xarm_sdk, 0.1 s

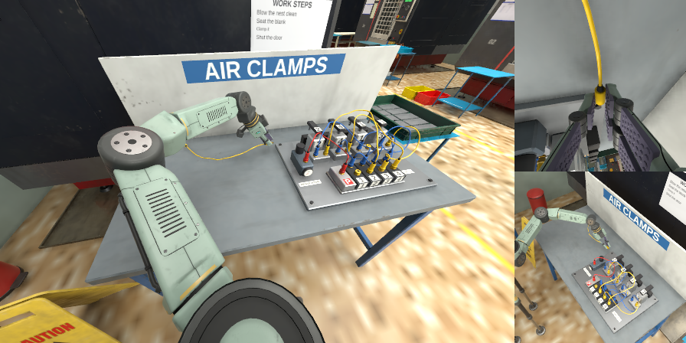R 885 -99 54, 29 -48 -83, 96 19 23, 13. Base. Head -4 44. Camera 238 -6 490, 72 -5 -69, -7 -100 0
arm.set_servo_cartesian([884.6, -98.6, 54.1, 164.8, 31.0, 93.1])
arm.set_gripper_position(89)
base.move(0.0, 0.0, 0.0)
head.move(-3.9, 43.9)

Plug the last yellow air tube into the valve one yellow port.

arm.set_servo_cartesian([880.8, -95.4, 60.3, 166.3, 29.6, 93.1])
arm.set_gripper_position(0)
base.move(0.0, 0.1, 0.0)
